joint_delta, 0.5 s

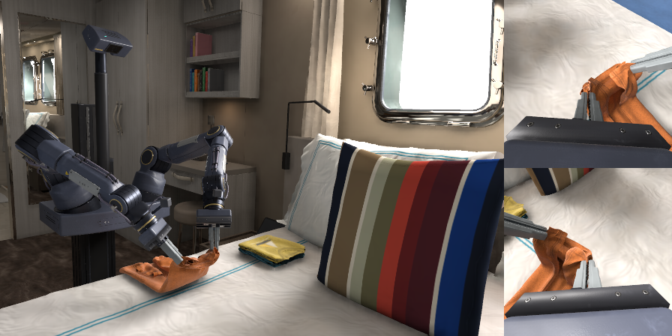R joints 18 62 33 74 -37 23 -26, 691 -92 125, 49 46 -74, 68 -73 0, 3. L joints 14 64 36 77 -71 23 14, 685 42 125, 54 -40 -74, -59 -81 0, 3. Torso joints 424. Base. Camera 1556 -658 548, -71 69 -15, 70 72 3

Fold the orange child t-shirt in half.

R525356473722503401562498 L440346385716288390844497 T501 B500500500
